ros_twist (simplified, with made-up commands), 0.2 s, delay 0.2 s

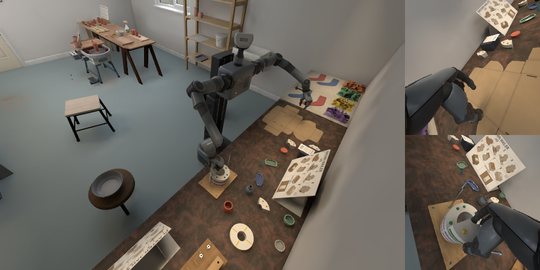R 419 -603 913, -16 -16 -97, 79 57 -23, 23, tips 16 17 123, 25 68 125, 6 45 63, -14 43 56. L 518 540 907, 3 -4 -100, -90 44 -5, 31, tips 16 -14 123, 26 -78 125, 6 -44 75, -13 -40 66. Base. Camera 788 -1113 1859, -48 50 -72, 69 72 4

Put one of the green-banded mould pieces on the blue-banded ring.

right_twist: {linear: {x: -0.004, y: 0.000, z: -0.055}, angular: {x: 0.03, y: 0.02, z: 0.02}}
right_gripper: {position: 0.008}
right_thumb: {thumb_x: 0.000, thumb_y: 0.000, thumb_z: 0.000}
right_index: {index_x: 0.000, index_y: 0.000, index_z: 0.000}
right_middle: {middle_x: 0.000, middle_y: 0.000, middle_z: 0.000}
right_ring: {ring_x: 0.000, ring_y: 0.000, ring_z: 0.000}
left_twist: {linear: {x: 0.000, y: 0.000, z: 0.000}, angular: {x: 0.00, y: 0.00, z: 0.00}}
left_gripper: {position: 0.031}
left_thumb: {thumb_x: 0.000, thumb_y: 0.000, thumb_z: 0.000}
left_index: {index_x: 0.000, index_y: 0.000, index_z: 0.000}
left_middle: {middle_x: 0.000, middle_y: 0.000, middle_z: 0.000}
left_ring: {ring_x: 0.000, ring_y: 0.000, ring_z: 0.000}
cmd_vel: {linear: {x: 0.000, y: 0.000}, angular: {z: 0.00}}
